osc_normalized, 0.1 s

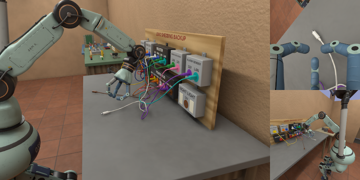R 403 45 73, -55 -26 -80, 74 29 -60, 27, tips 0 -21 133, 19 11 132, -19 11 132. Base. Camera 315 -786 424, 22 91 -35, 97 -25 -4

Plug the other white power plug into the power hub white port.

[-0.023, -0.008, -0.052, 0.005, 0.038, -0.058, 0.62, 0.000, 0.000, 0.000, 0.000, 0.000, 0.000, 0.000, 0.000, 0.000, 0.000, 0.000, 0.000]
